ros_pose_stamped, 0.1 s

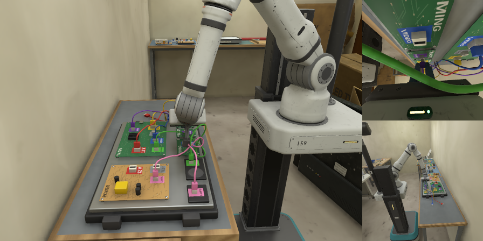R 40 -394 80, -79 1 -61, -1 -100 -1, 13. Base. Camera 873 -448 468, -91 4 -41, 5 100 -1
pose: {position: {x: 0.0403, y: -0.3940, z: 0.0798}, orientation: {x: -0.898, y: 0.003, z: 0.440, w: 0.004}}
gripper: {position: 0.0128}
base: {forward: 0.0000, left: 0.0000, turn_left: 0.000}

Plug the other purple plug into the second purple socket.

pose: {position: {x: 0.0405, y: -0.3950, z: 0.0704}, orientation: {x: -0.892, y: 0.001, z: 0.452, w: 0.007}}
gripper: {position: 0.0000}
